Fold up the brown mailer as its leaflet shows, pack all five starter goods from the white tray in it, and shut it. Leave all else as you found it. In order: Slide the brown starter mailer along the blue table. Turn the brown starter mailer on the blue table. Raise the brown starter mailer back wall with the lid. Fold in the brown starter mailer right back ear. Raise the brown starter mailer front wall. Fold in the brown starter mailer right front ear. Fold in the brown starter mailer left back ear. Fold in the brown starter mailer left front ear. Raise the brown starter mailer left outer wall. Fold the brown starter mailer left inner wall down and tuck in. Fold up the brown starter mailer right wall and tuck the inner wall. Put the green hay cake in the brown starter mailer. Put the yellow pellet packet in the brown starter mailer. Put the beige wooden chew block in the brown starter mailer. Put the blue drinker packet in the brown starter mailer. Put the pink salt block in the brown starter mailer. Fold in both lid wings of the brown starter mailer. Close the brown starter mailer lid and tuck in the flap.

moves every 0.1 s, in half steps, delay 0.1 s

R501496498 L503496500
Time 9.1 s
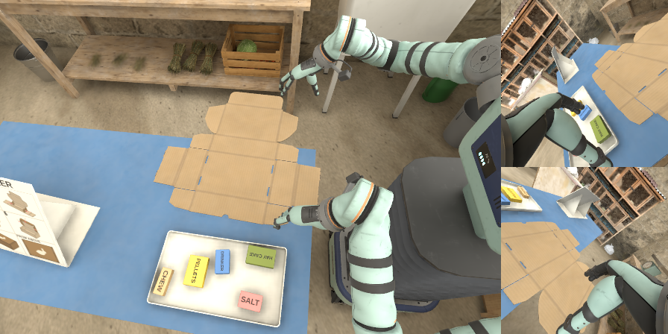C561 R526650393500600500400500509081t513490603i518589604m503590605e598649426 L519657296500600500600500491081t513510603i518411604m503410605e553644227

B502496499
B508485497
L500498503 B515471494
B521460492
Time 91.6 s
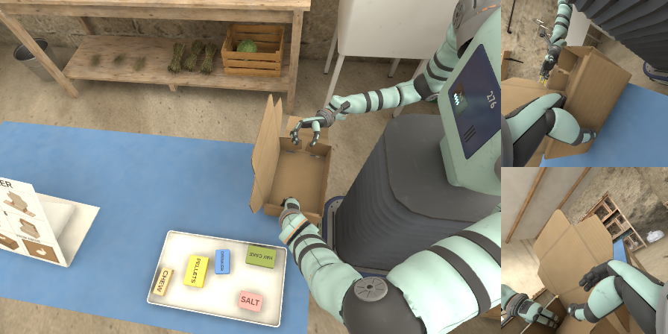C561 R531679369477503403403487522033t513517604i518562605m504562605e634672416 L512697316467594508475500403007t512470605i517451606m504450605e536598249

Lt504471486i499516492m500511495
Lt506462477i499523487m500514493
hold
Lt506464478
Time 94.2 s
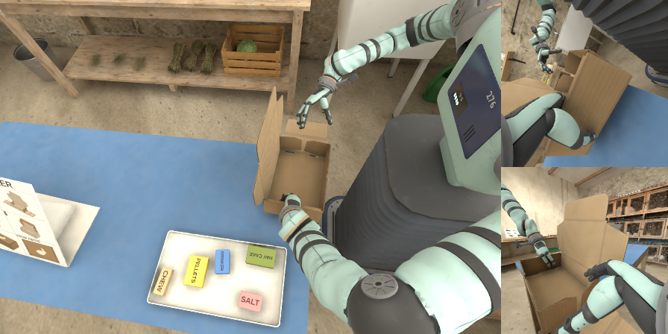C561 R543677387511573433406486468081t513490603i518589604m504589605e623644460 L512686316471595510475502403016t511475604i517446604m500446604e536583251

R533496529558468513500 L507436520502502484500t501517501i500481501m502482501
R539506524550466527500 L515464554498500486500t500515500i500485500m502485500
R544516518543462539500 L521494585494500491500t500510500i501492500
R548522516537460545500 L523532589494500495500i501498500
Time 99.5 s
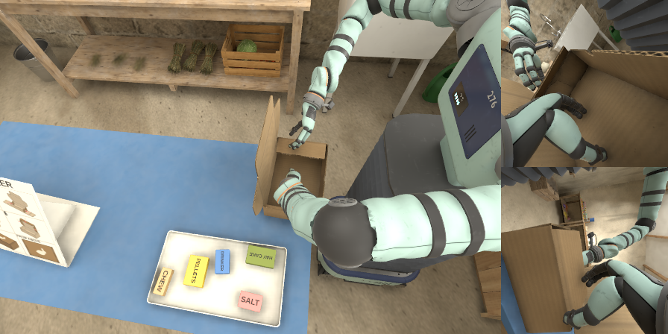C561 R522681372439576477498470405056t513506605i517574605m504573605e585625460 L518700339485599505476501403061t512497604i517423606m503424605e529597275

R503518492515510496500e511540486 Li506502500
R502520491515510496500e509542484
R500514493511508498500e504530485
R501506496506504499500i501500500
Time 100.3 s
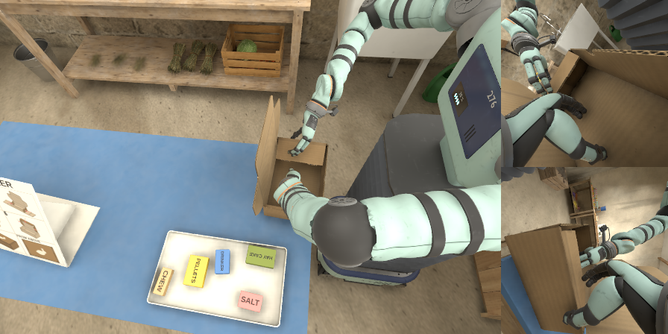C561 R522685371440580490490480402056t513506605i518575605m504573605e587633457 L518700339485599504477501403061t513497604i518423605m503424605e529597275

R493518502509500494500i500495500
R493524502513504492500i500494500m500495500
R499522502514508491500t500504500i500494500m500495500 Lt501499500
R503520502514510488500t500499500i500499500m500495500 Li504503501
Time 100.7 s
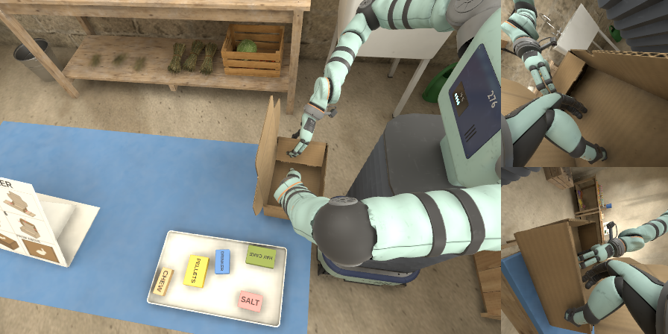C561 R522690371444583499486489402047t513510605i518571605m504567605e584634455 L519700339485599504476501403061t512497605i519423605m503424605e529597275

R503518502512510484500m500495500
R503518502513508482500m500495500 Lt501500500i503504501
R503516502515508484500t500508499i500494500m500498499 Lt502500500
R503514502513508482500 Li502505501
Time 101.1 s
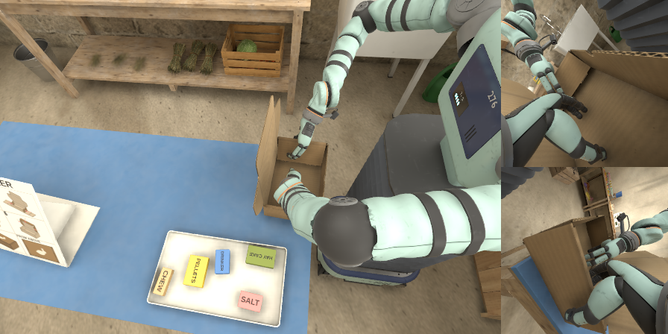C561 R523694372455589510479501402044t513510604i518570605m503564605e580633452 L519700339485599505476501403062t512497605i520422605m503424605e529597275

R503512502510508483500
R504510505510506483500t500505500i500495500m500497500 Li501506501
R504510505510506483500t500504500m500496500
R502506504510504487500i500496500 Lt502500500
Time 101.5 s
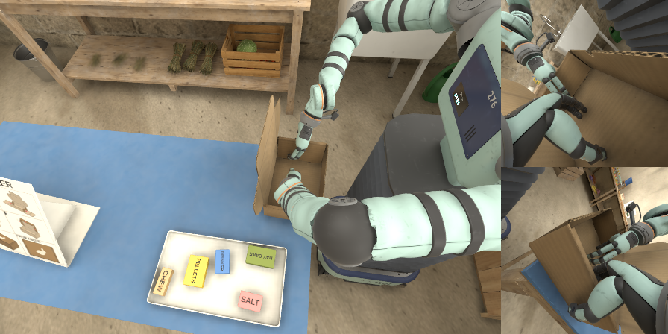C561 R524697373467593519475511404032t513519604i517565605m503562605e575631449 L519700339485599505476501403062t512497605i519422605m503424605e529597275

R502504504506502495500t500503500i500496500m500496500 Li501506501
R502502504504502498500t500503500i500496500m500496500 Lt503501500
R502502504504502498500 Li500507501
Rm501495499
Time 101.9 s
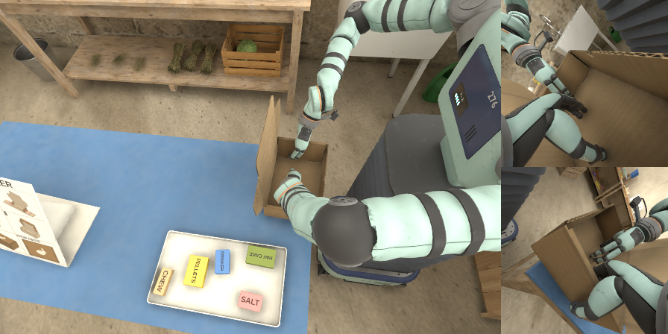C561 R524697374470593523474515405029t513521604i517563605m503562605e574631448 L519700339485599505476501403062t512497604i519422605m503424605e529597275

R502502504503500500500i500496499
hold
Li501508501
hold
Li500508501
Li500509501
R500502503
R500502500
R501502498
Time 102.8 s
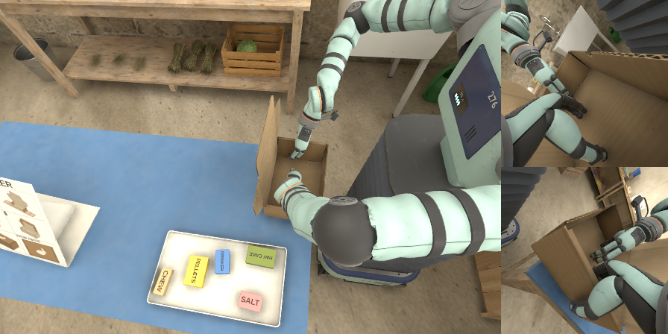C561 R524697374470592524474516405028t513522604i517563605m503561605e573631448 L519700339485599505475501403062t513498604i518423605m503424605e529597275

hold
Li501509501
hold
Lt502499501
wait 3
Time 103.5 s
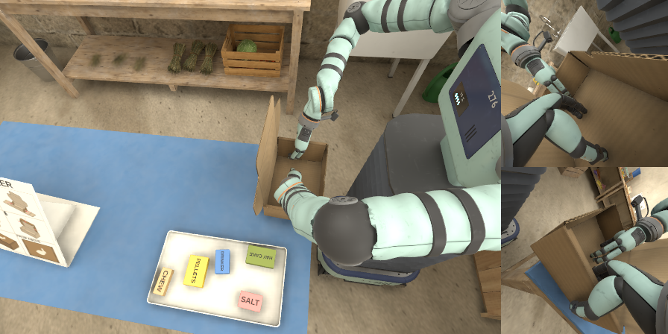C561 R524697374470592524474516405028t513522604i517562605m503561605e573631448 L519700339485599505475501403062t513499605i518423606m503424605e529597276

Lt501498500
hold
Lt501498499i500509500
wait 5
Lt501497501i501510501
hold
hold
hold
Lt500497500
hold
hold
Li501511501
hold
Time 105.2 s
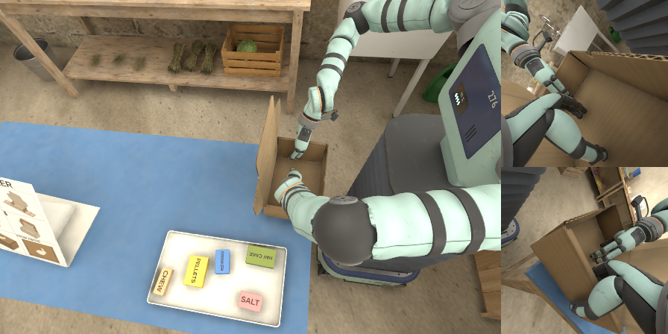C561 R524697374470593524474516405028t513522604i517562605m503561605e573631448 L519700339485599505476501403062t513498604i518423605m503424605e529597276

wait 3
R500500500
R500498500
hold
Lt500497501
Rm500495499
hold
Lt499497500
hold
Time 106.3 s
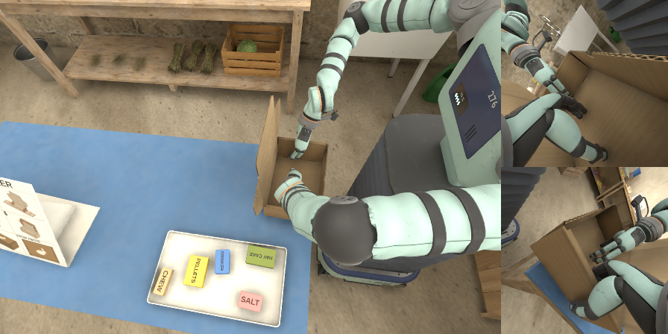C561 R524697373470593524474516405027t513522604i517562605m503560605e573631447 L519700339485599505476501403061t513497605i518423605m503424605e529597276

hold
Li501511501
R500498500
hold
hold
hold
Li501511500
hold
Ri500498500
Lt500498500
hold
hold
Li501511501
R500498500
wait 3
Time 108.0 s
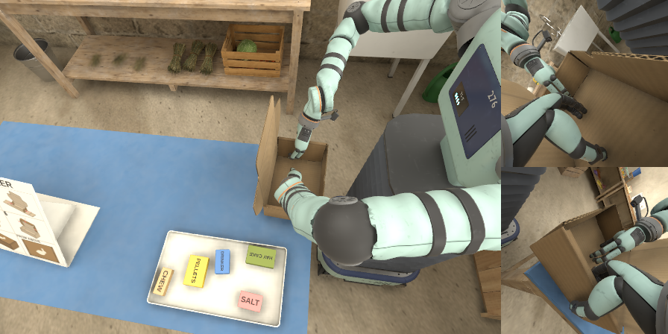C561 R524697373471593524474516405027t513522604i517562605m503560605e573631447 L519700339486599505476501403061t512497604i518424606m503424605e529597275

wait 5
Li501512501
hold
Li501512500
hold
hold
R502498501497500500500i500499500m500498500 L499520494t501498500
R502500501492498501500t500499500i500499500m500499500 L499522492
R502502501490496503500i500501500m500501500 L499522492
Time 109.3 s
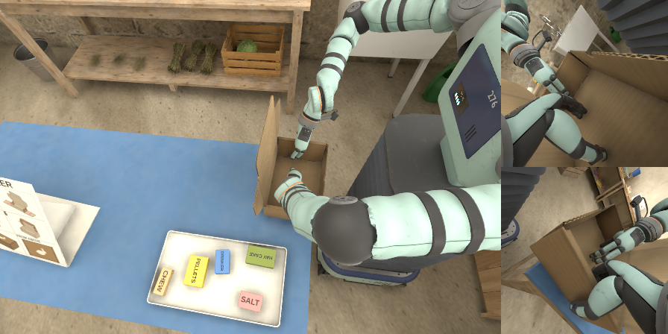C561 R524697373470593522474514405027t513522604i517562605m503560605e574631448 L519700339485599505476501403062t512498604i518424605m503424605e529597276

R500502503490496503500t500498500i500502500m500502500 Li501511501
Rt500497500i500503500m500502500
hold
R498500499m500501500
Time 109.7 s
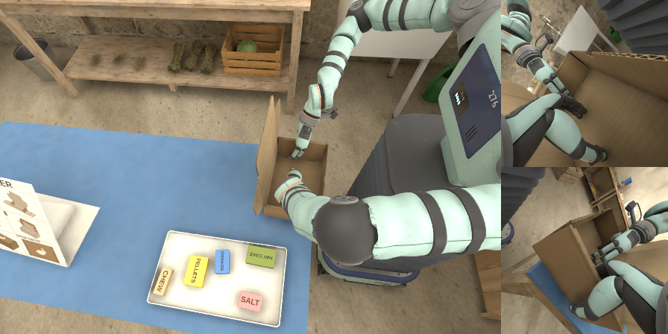C561 R525697374469593516476509403032t513520604i517565605m503563605e576631450 L519700339485599505476501403062t512498604i518424605m503424605e529597275

hold
Rt500501501i500498500
Rt500503501i501500500
hold
Rt500505500
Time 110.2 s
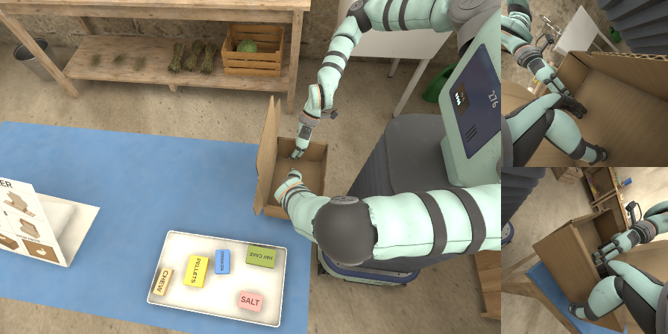C561 R524697374468593516476509403032t513520605i518565605m503564605e576631450 L519700339485599505476501403062t512498604i518424605m503424605e529597275

Rt500505500
Rt500505500 Li501511502
Rt500503499i499497500m501498500
Rt501517494i499486498m501492498 Lt502498501
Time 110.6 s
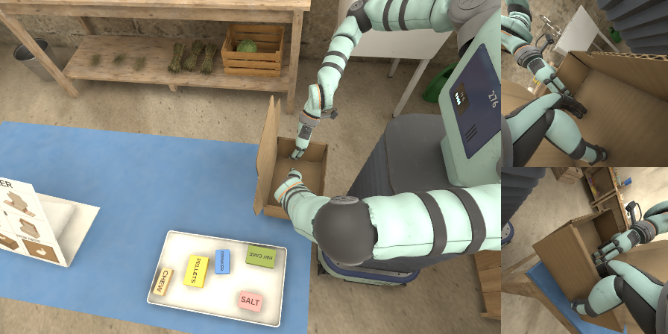C561 R524697374468593516476509403028t513525605i518566605m503564605e576631450 L519700339486599505476501403061t512498604i518424606m503424605e529597275

R498500499500500500500t503530485i499477494m501487496
Rt504534481i499476492m500487495 Li501511500
R501498498t505535481i500476492m500486495
Ri500479493
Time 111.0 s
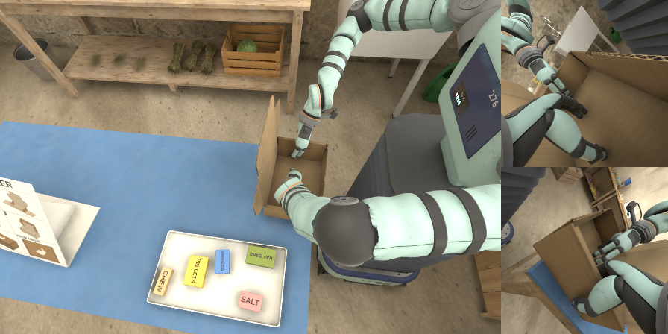C561 R524698374468593516476509403015t513530603i517557604m504557604e576631450 L519700339486599505476502403061t513498605i518425606m503424605e529597275

Ri500483494m500492498
Rt505530483i499487495m500494499 Li501508500
Li501506500
Rt505530482 L499524492
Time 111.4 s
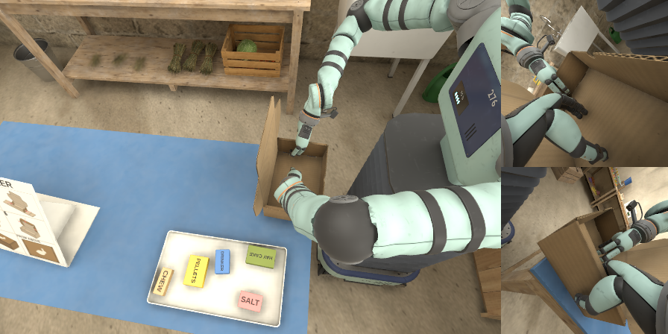C561 R525698375468593517476509403004t513534602i518550603m503551603e576631450 L519700340486599505475501403060t513498605i518427605m503424605e529597275

Ri499486494 Lt501497500i501505501
Li501504501
hold
Li501503501
R498496496 Li501502501
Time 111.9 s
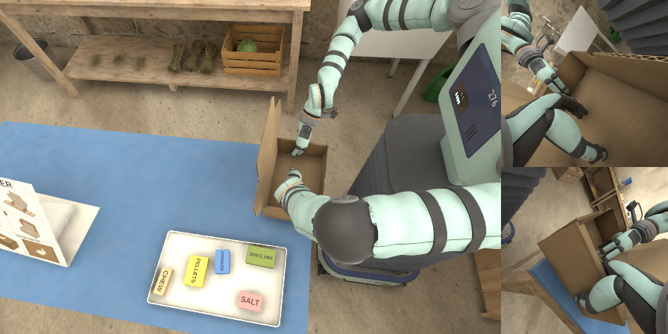C561 R525698375468593517476509403004t512535602i517550603m503551603e576631450 L519700339486599505476501403060t513498605i518427605m503424605e529597275

R500498500 Li501501501
R502498504493496500500
R501498506486494502500 Li501501501
R501500506488496503500t505528484i500483493m501490497 Lt501499500i501501501
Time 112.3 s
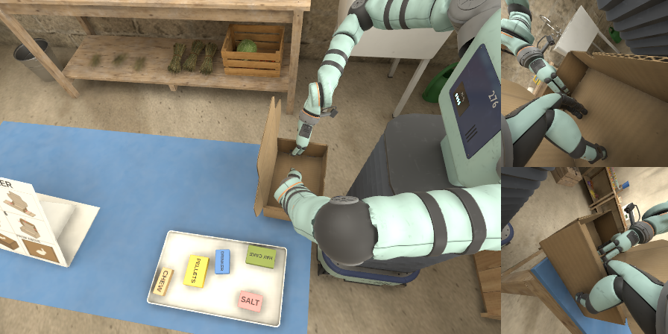C561 R525698375467594511478504402004t512536602i517552604m503553603e578630452 L519700339485599505476501403059t513496605i518426605m503424605e529597276

R500502503t504525487i500484494m501491497 Li501500501
R500508500497500500500 Lt501500500
R500514500t505527484i499481492m500488496 Lt501501500i501500501
R502518501t506529481i499480491m500488495
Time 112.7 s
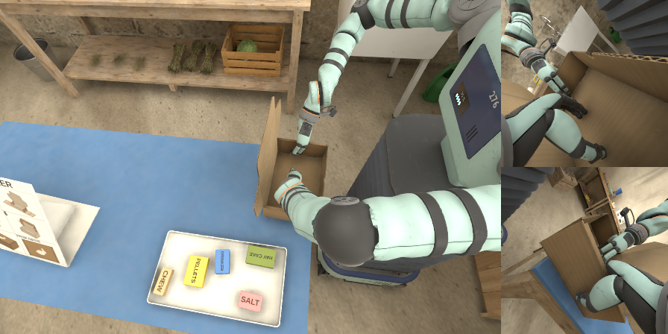C561 R525698375466594507479499402003t512537602i517552604m504553604e579630453 L519700339485599505475501403059t512496605i517426606m503424605e529597275

R500522503 Lt501502500i502499501
R499522502t507530481m501489496 Li502499500
Li502498500
Lt501502500
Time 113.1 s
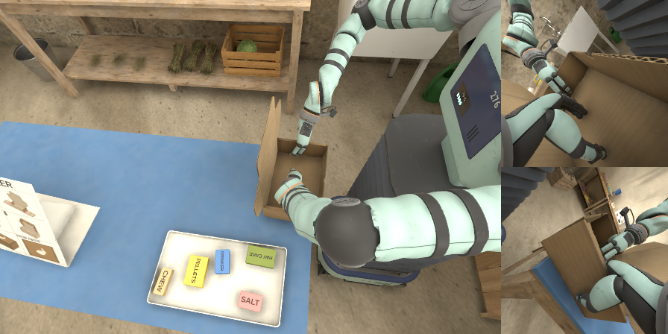C561 R525698375465594507479499402003t511537602i520552604m503553604e579631453 L519700339485599505476501403059t512496604i517426606m503424605e529597275

Lt501503500i503497500
hold
Lt502503500
R500516503 L498512496t502508499i503491500m500495500
R499504502501500498500 L498490496t502514499i503488500m500491500
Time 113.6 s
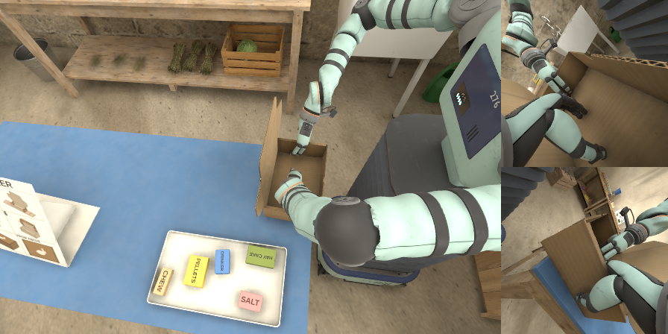C561 R525698375465594507479499402003t511537602i520552604m504553604e579631453 L519700339485599505476501403060t513497605i517425605m503424605e529597275

R499498502502500501500 L502460494496498502500t500510499i503487499
R502496501 L508428486500496500500t499504500i500494499
R503492500 L515410476504492498500t499499501i498500500
R503490500 L519404472505490496500i498503501
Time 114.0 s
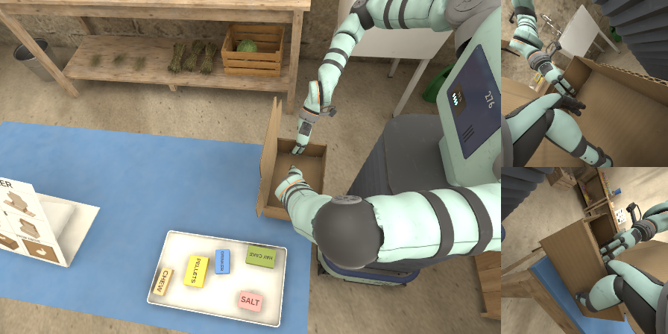C561 R524698376465593507478499402003t513537602i521552604m504553605e580631453 L519690337485599504478500402081t514508604i520412605m503415605e530585269

R497490508500498500500t504527483i496482492m500489495 L517416458504490495500
R486494522500494500500t503521489i496487495m500492497 L511444438499490492500
R478498533501492498500t503520490 L508464426496490489500
R474498538501490498500 L507470423494490491500
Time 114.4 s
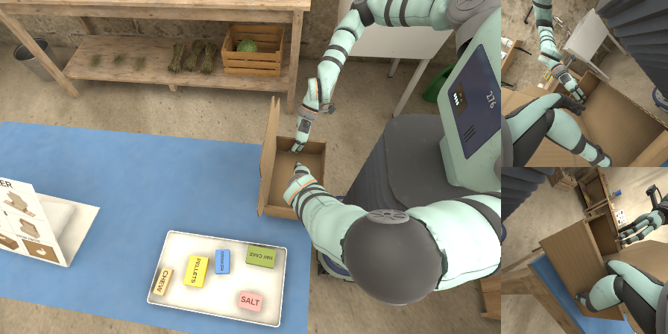C561 R522696379465593506481499402004t512537602i518553604m504554605e578625455 L522675326489599504486502401079t513507604i518415606m503415605e536571260

R480498530 L507478438495492494500
R492498514500498500500t503520489 L505488469496496495500
L503496492
hold
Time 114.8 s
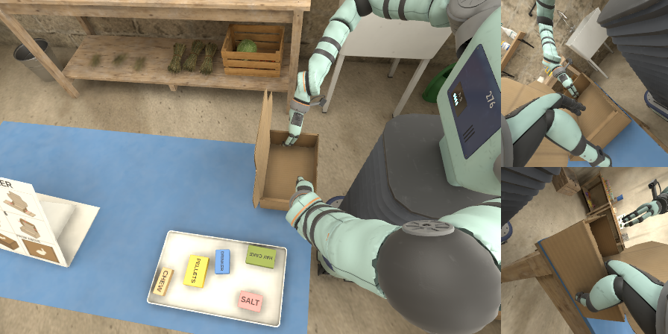C561 R519696384465594505485500401004t512537602i518553604m504554605e576620455 L523671316493600501491500400079t513507604i518415606m503415605e538565257

hold
hold
hold
R507498498
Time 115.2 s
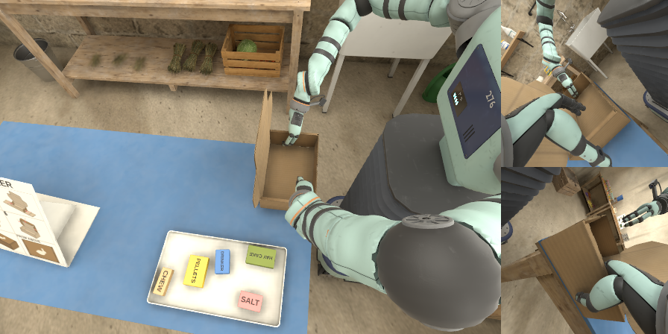C561 R519696384465594505485500401004t512537602i518553604m504554605e576620455 L523671316493600501491500400079t513507604i518415606m503415605e538565258

R508498496 L501500498
hold
hold
hold
Rt502520490m500491496 B505502500
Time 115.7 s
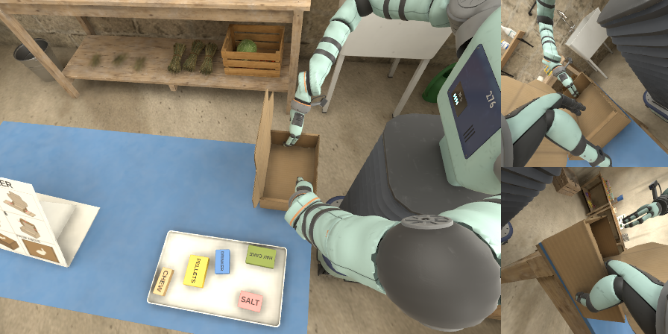C561 R519697384465594505485500401004t512537602i518553604m504554605e576621455 L523671316493600501491500400079t513507604i518415606m503415605e538566258

B516508500
B530515500
L490504493 B539519500
R488502493 B540520500
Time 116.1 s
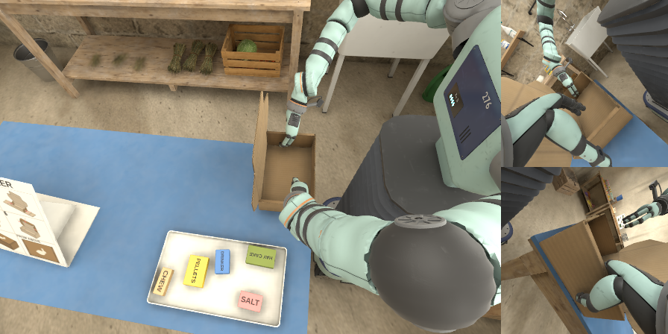C561 R511696381464593505485499401004t511537603i518553604m503554605e564621451 L515671313492600500491500400079t513507604i518415606m503415605e526566254

B533517500
B520510500
hold
hold
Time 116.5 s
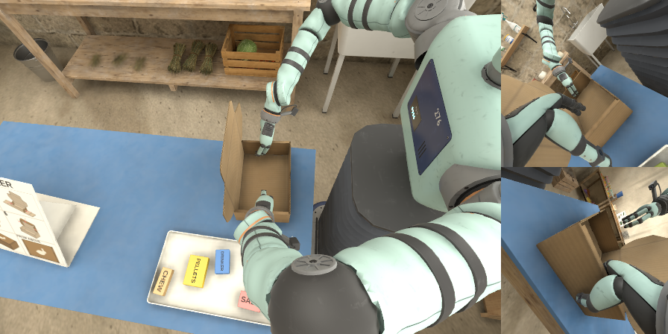C561 R495697375466594505485500401004t511536603i517552604m503554604e554621448 L498673307494600501491501400079t513507604i518415606m503415605e516565249

hold
hold
hold
hold
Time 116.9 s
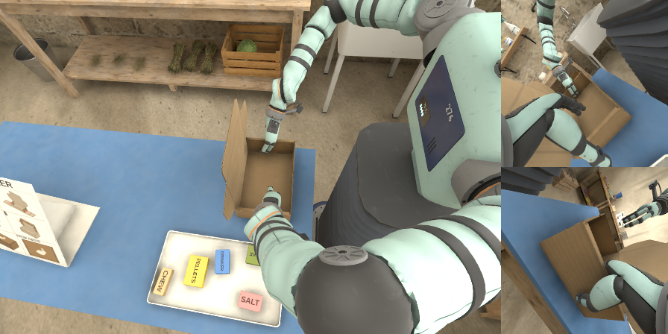C561 R499696377465593505485499401004t511537603i517552604m503554604e554621448 L502671308493600500491500400079t513507604i518415606m503415605e516566250

hold
hold
hold
hold
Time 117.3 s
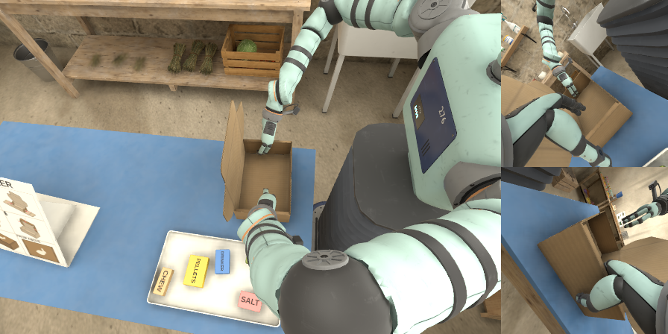C561 R497696376465594505485500401004t511537603i517552604m503554604e554621448 L501671308493600501491500400079t513507604i518415606m503415605e517566250

R501506498t501511496i500493498m500496499 L490514463500504497500
R498512499t499500500i500499500m500499500 L479530427499508494500e501524476
R500508497t500499500i500501500m500501500 L476536415499508494500e503534462
Rt500499500i500502500m500502500 L478536412499508494500e505538459
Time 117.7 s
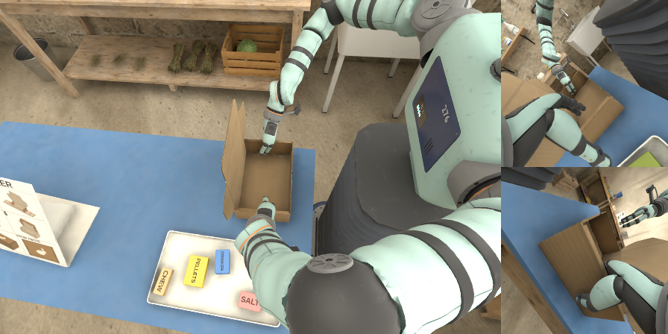C561 R497698376465594505485499401006t510535603i518553605m503554605e554622448 L498676298496600501487500401079t513507604i518415606m503415605e517570245

R503498500t501499500i500503500m500503500 L480534413499508494500e505540464
R506486499498500499500t501498500i500503500m500503500 L481530421498508496500e505542466
R515442496495504494500t501485500i500509500m500508500 L489518452e504526481
R526398495491510486500t501483500i500510500m500509500 Le501510496
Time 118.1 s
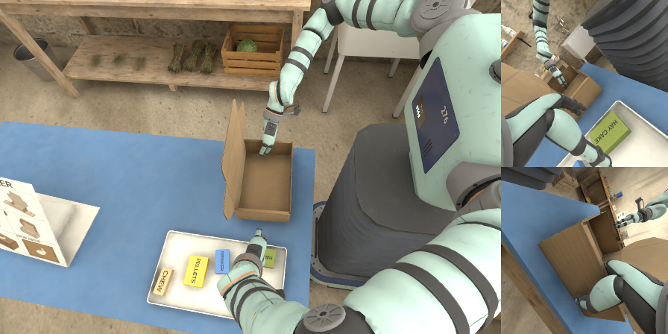C561 R498696376466594504485499401012t511532603i518556605m503557605e555619449 L494683281500600500481500402079t513507604i518415606m503415605e518577238

R525394506485522476500t501486501i500507501m500506501
R518414519483532470500t501492501i500502501m500501501
R510438530480542463500i500499500 L502496501498500499500
R503452540477550458500
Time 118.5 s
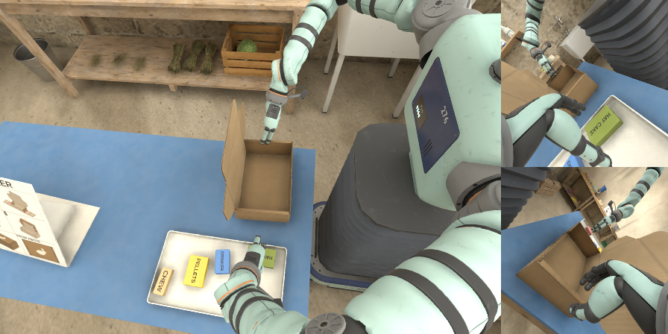C561 R503676378484599498465493406035t512516604i518564606m503564606e558606455 L494684280500600500481500402079t513507604i518415606m503415605e518577238

R501460546475552457500i500499500 L502498501500500500500
R501460546477552458500
R501458543475552459500
R497452538470552463500
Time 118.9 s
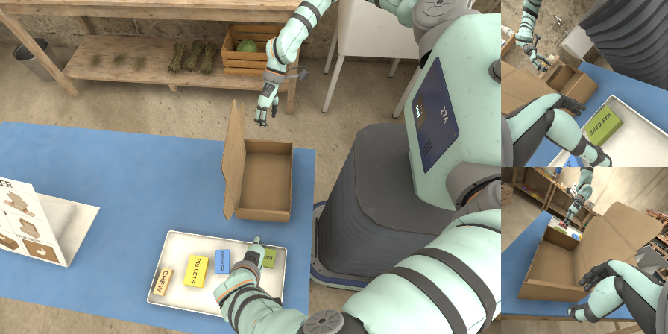C561 R503667387513597480430495429035t512515605i518563605m503563606e565599459 L494684280500600500481500402079t513507604i518415606m503415605e518577238

R490442527463552470500
R481434518457552478500
R476430515455552484500
R474430511455552484500
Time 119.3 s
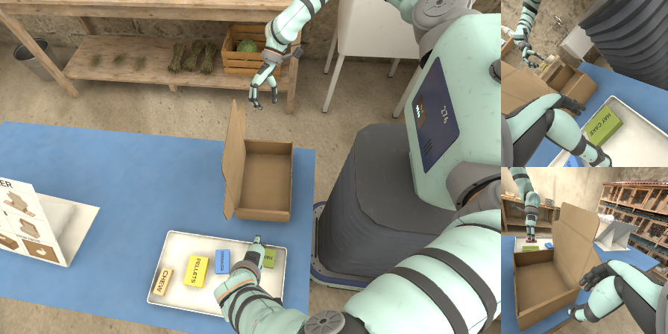C561 R500654392518583447407496463035t512515605i518563605m503563606e573595463 L494684280500600500481500402079t513507604i518415606m503415605e518577238

R466438502451550486500
R453446490450550490500
R436458475450552493500
R427468464452548497500
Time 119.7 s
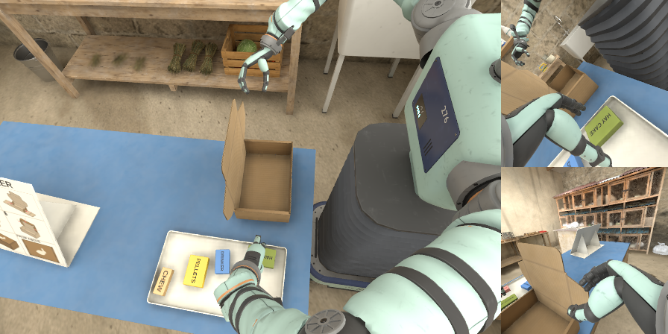C561 R490641391498556417400500503035t512515605i518563605m503563606e573594463 L494683280500600500481500402079t513507604i518415606m503415605e518577238

R453482473472530501500
R485492486492510501500
R502496497
hold
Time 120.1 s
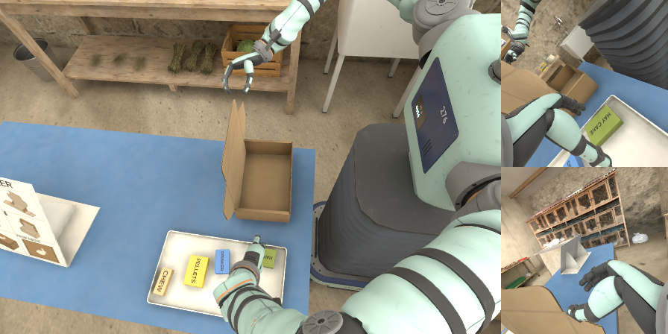C561 R481637386483541410402503520035t512515605i518563605m503563606e568593461 L494684280500600500481500402079t513507604i518415606m503415605e518577238

hold
R501498498
hold
R500498497
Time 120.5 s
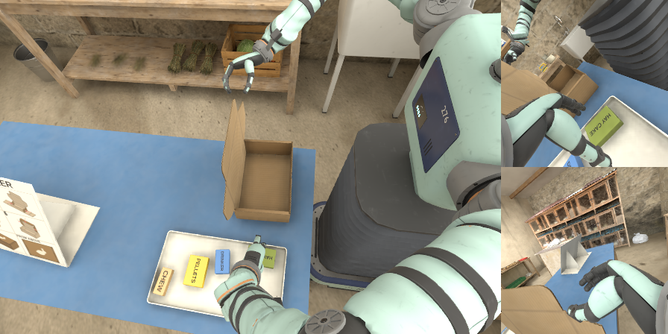C561 R481637387483541410402503520035t512515605i518563605m503563606e568593461 L494683280500600500481500402079t513507604i518415606m503415605e518577238

L500496500
R501496498
hold
hold
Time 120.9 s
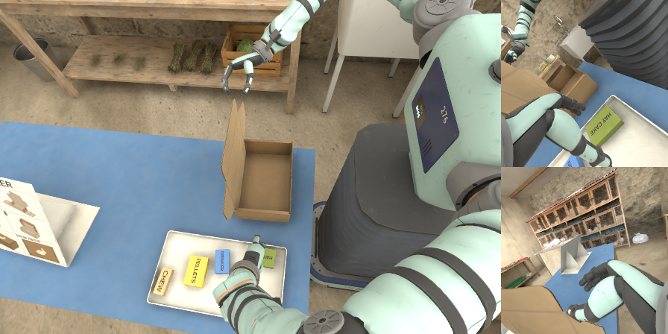C561 R481637386483541410402503520035t512515605i518563605m503563606e567593460 L494683280500600500481500402079t513507604i518415606m503415605e518577238

hold
Re500502500 L507526520t500494500i500503500m500505500e493534500
L513554537e487560500
L510556527m500505500e490560500
L506544509502500501500t499500500i500501500m500501500e496550495
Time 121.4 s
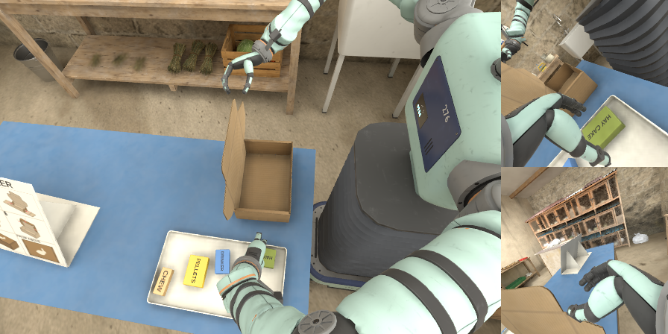C561 R481638386483541410402503520035t512515605i518563605m503563606e567594460 L495691285500600500481500402070t513501605i518418606m503419605e516587238

L500520493t500493501i500504501m500503500e504530488
L498506479t500499500i500502500m500501500e507514488
L499498477e508508486
L498500479t500503499i500500499e508510486
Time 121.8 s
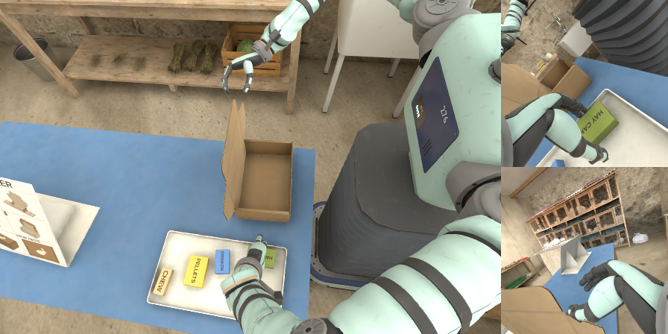C561 R481637386483541410402503520035t512515605i518563605m503563606e567593460 L494696283500600500481500402065t513498605i518421606m503421605e518590235

L499506484e506514489
L499508494t500501500e502518494
L501510496e500514500
L501508496e498512503
